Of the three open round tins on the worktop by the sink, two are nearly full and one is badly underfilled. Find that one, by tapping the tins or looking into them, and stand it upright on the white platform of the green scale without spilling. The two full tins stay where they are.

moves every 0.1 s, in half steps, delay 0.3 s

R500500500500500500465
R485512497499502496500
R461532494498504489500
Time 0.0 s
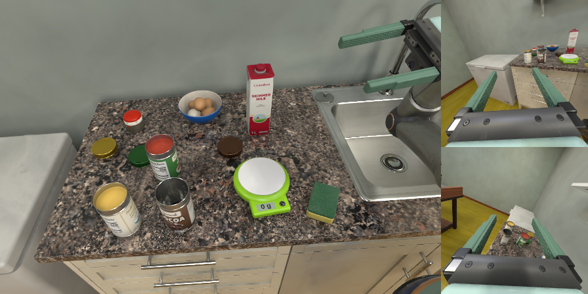C546 R547556345402508484482473595080e610619379 L486603195448507585586507551080e571644144

R437552491496506480500
R421566489495508473500
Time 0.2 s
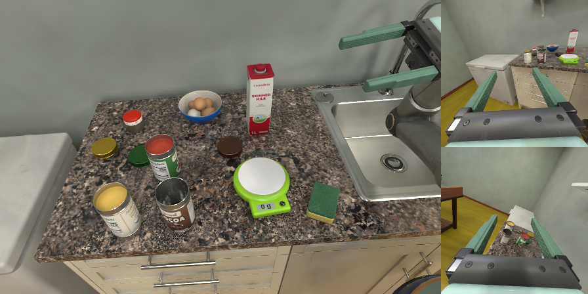C546 R547557345402508484482473595071e610619379 L486603195448507585586507551080e571644144

R413572488494508471500
R413572488495508473500
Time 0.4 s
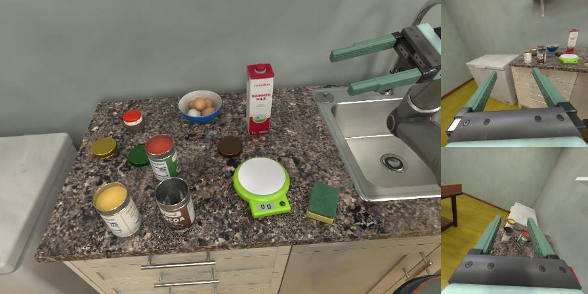C546 R542561344402513485482475595053e610619379 L486603195448507585586507551080e571644144

R413574488494510471500
R413572488494510471500
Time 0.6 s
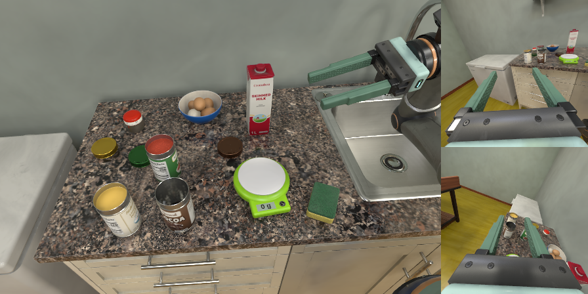C546 R533569343404523488483479596045e612616380 L486603195448507585586507551080e571644144

R414572487495510473500
R416572488495510473500
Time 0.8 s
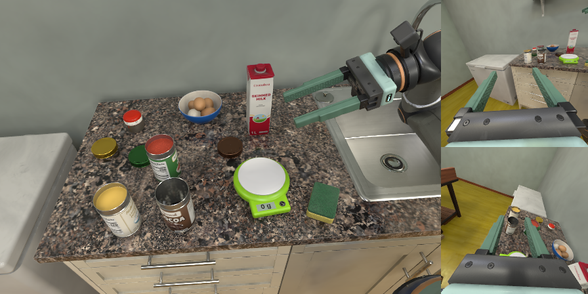C546 R523577342406533490484482597045e615610381 L486603195448507585585508551080e571644144

R413574488494510471500e453326470
R412574486494508471500e415356460
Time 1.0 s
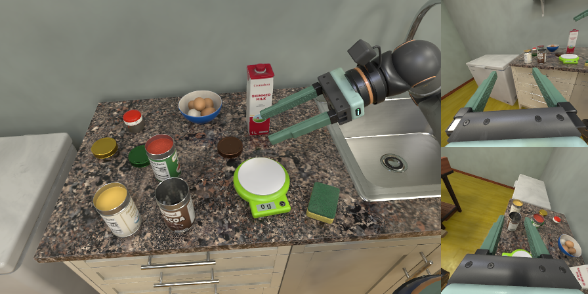C546 R514584340410543493485486598045e617598382 L486603195448507585585508551080e571644144

R412574484494508471500
R415572484494508471500
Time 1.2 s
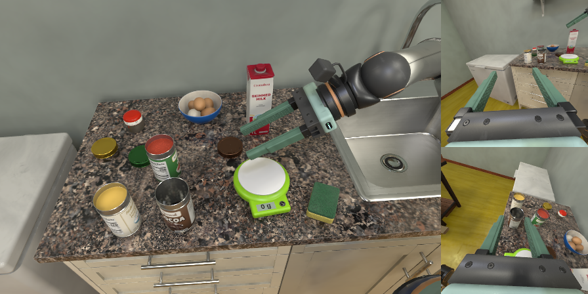C546 R505592339415552495488489599045e616579381 L486603195448507585585508551080e571644144

R418574484494508471500
R419576486493508474500e380484459
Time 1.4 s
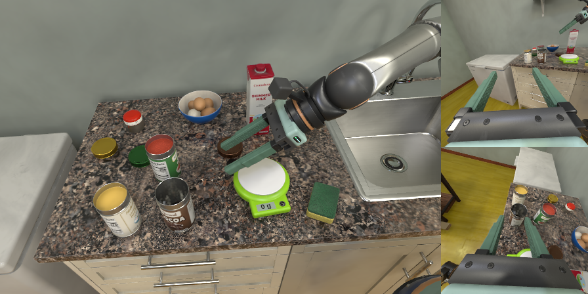C546 R496601338421562497490492599045e608562377 L486603195448507585585507551080e571644144

R430570489494508478500e394514472
R448556492496506483500e422524483
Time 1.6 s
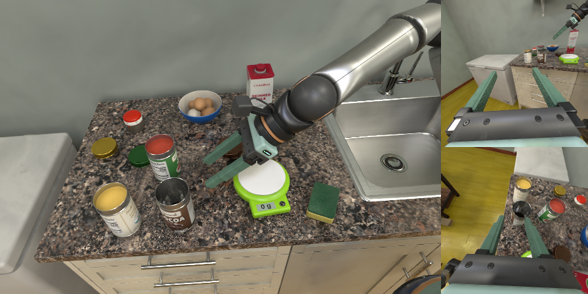C546 R487609336428570498493496600045e595553371 L486603195448507585585507551080e571644144

R470534496498504489500e454518490
Re482506494
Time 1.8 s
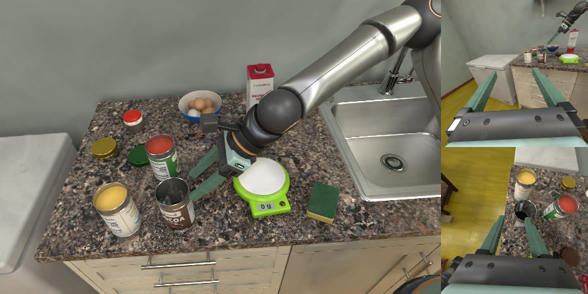C546 R479617335436577499495498600045e582551366 L486603195448507585585507551080e571644144

hold
R500498500498500501500
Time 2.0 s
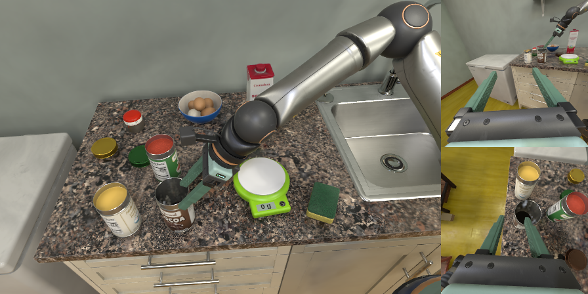C546 R474623335440580499497500600045e573554365 L486603195448507585585507551080e571644144

hold
R487520500
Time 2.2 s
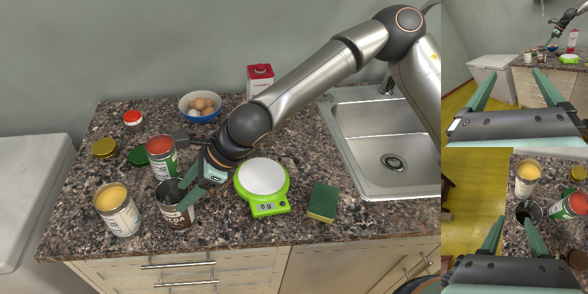C546 R473624335441581499498499600045e570554364 L486603195448507585585507551080e571644144

R469550503
R460562506
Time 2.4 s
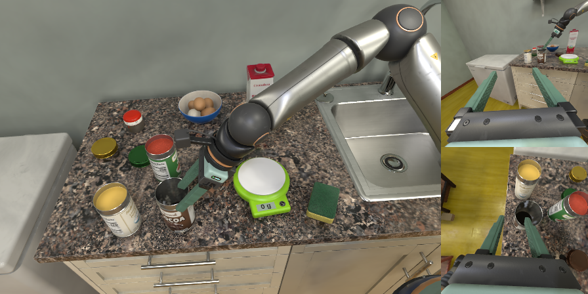C546 R473623335441581499498500600045e571554364 L486603195448507585586507551080e571644144

R463554503
R473536499498500501500
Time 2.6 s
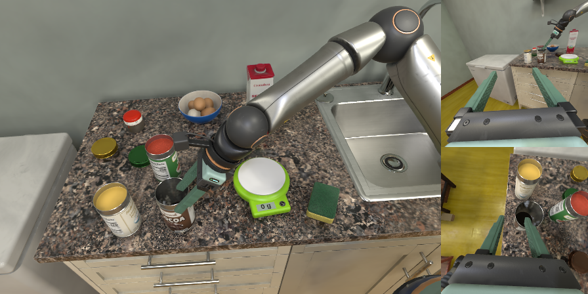C546 R471626335441581499498500600045e569555364 L486603195448507585586508551080e571644144

R482526500
R489514499
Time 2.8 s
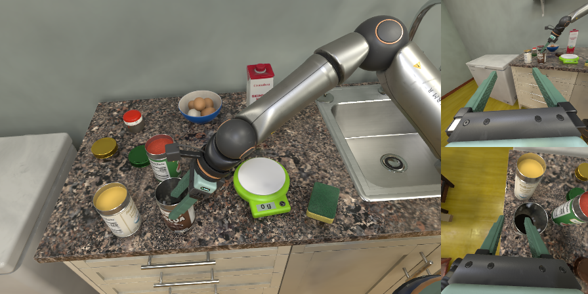C546 R467634335441581499498500600045e564558362 L486603195448507585586507551080e571644144

hold
hold
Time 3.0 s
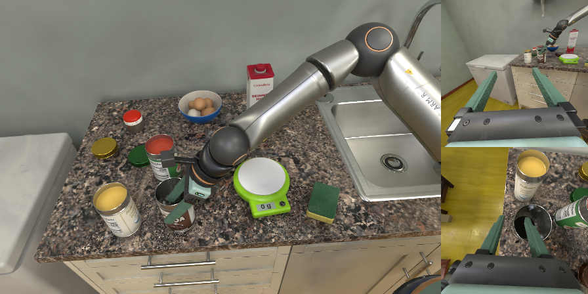C546 R464637335441581498498501600045e561560361 L486603195448507585586507551080e571644144

hold
R500500500500500500460
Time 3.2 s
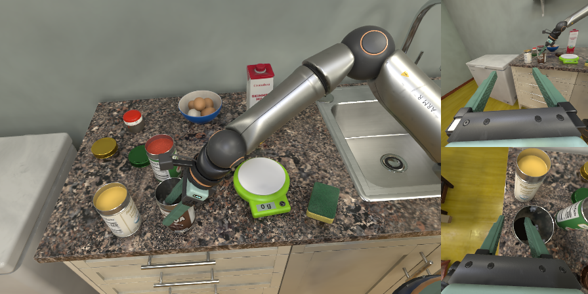C546 R463638335441581498498501600045e560561361 L486603195448507585586507551080e571644144

R500500500500500500460
R500500500500500500460
R500500500500500500467
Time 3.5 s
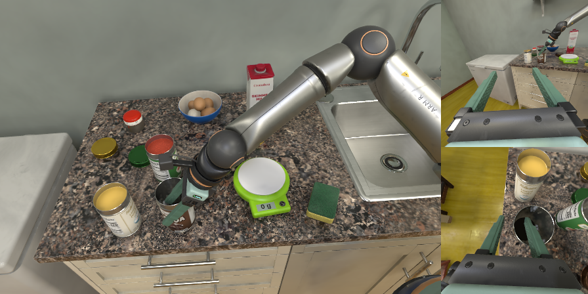C546 R463638335441581498498501600045e560561360 L486603195448507585586507551080e571644144

hold
hold
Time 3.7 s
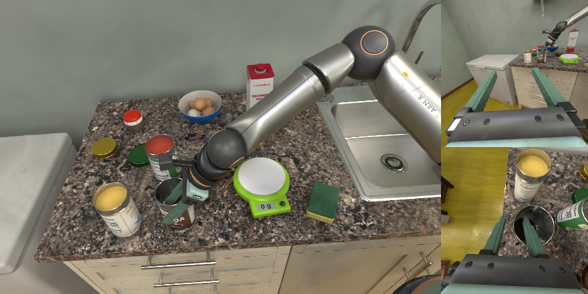C546 R463638335441581498498501600038e560561360 L486603195448507585586507551080e571644144

hold
hold
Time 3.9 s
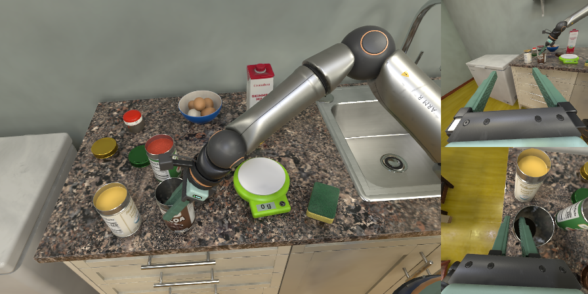C546 R463638335441581498498501600015e560561360 L486603195448507585586507551080e571644144

hold
R500488500
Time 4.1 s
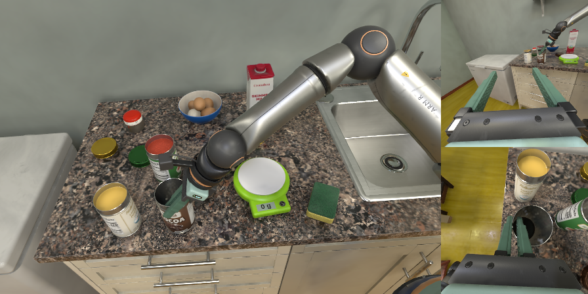C546 R463638335441581498498500600009e560561360 L486603195448507585586507551080e571644144

R500468500499502498500
R500440503500506500500
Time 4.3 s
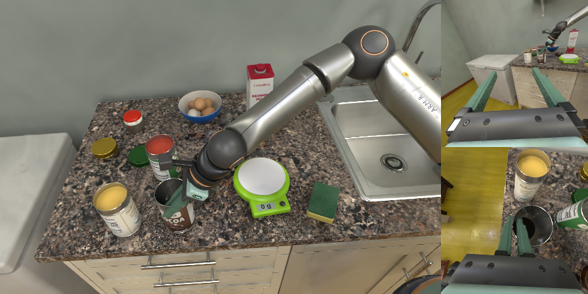C546 R463638335441581499498500600009e559561360 L486603195448507585586507551080e571644144

R507422505501508502500e523486509
R529426515501510502500e538490523
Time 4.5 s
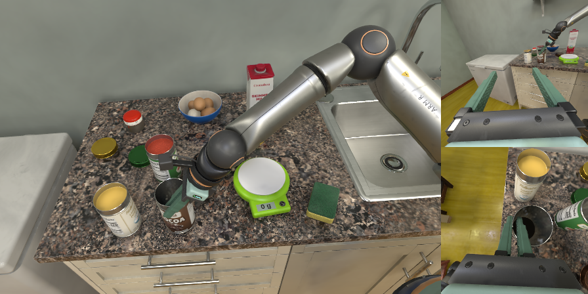C546 R464638335441581498498500600008e560560360 L486603195448507585586507551080e571644144

R553440531500512500500e559486531
R571464539500510500500
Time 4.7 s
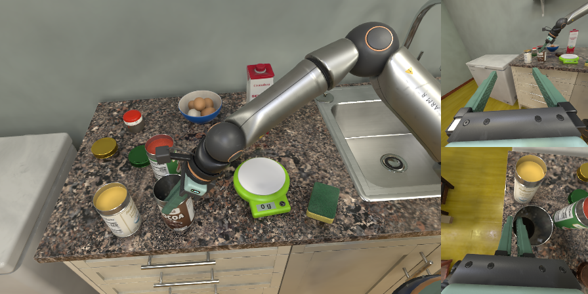C546 R464632336442581499500501600008e561558360 L486603195448507585586507551080e571644144

R582486543501510502500
R586496545502510499500
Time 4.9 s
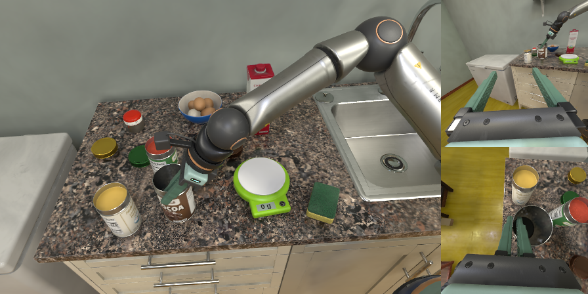C546 R466624337441581502504500600008e565557362 L486603195448507585586507551080e571644144

R587500546502510499500
R586500545502512499500
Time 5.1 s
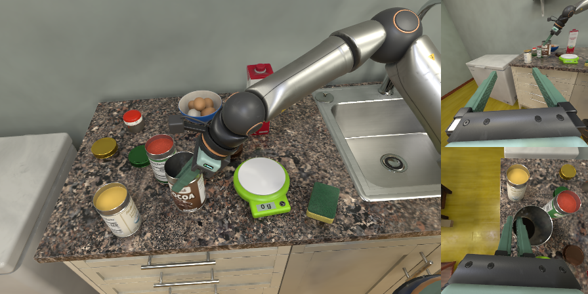C546 R473619341441581504508501600008e573556366 L486603195448507585586507551080e571644144

R587500546500512500500
R587500546500510500500
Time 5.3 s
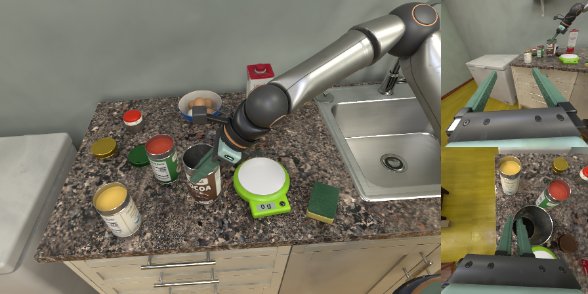C546 R483619346441581507512501599008e582556370 L486603195448507585586507551080e571644144

R589502548502512499500
R578510541502510499500
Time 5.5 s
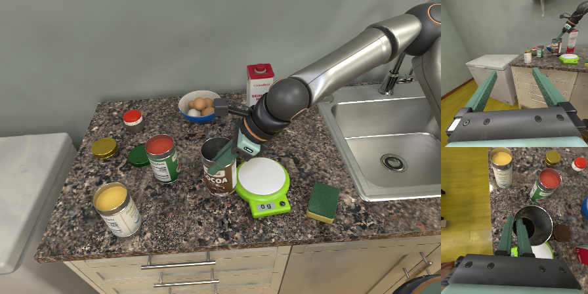C546 R492619350442581509516500599008e591559374 L486603195448507585586507551080e571644144

R563522533502508499500
R544532523502508499500
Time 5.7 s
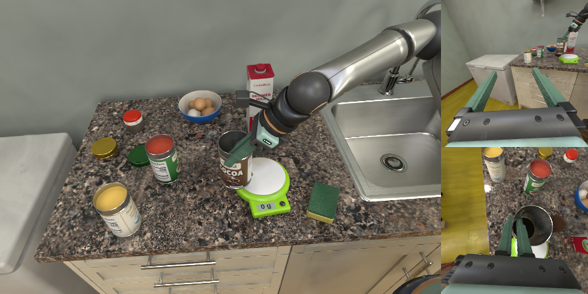C546 R502619355442581511520501598008e601565378 L486603195448507585586507551080e571644144

R522532513
R508524506
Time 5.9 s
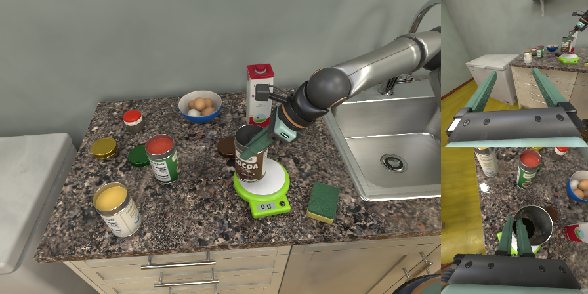C546 R510620359442581514524500597008e610574381 L486603195448507585586507551080e571644144

R503510503499502498500
hold
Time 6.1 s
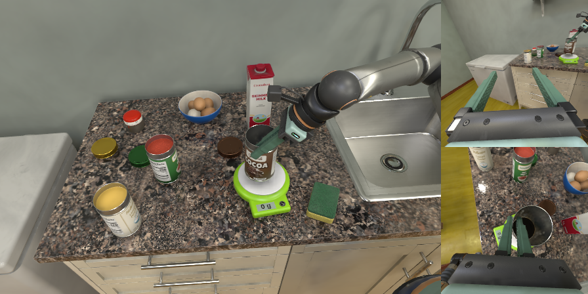C546 R515623362443581515526500596008e614584382 L486603195448507585586507551080e571644144

R500498500
R500498500503500500500
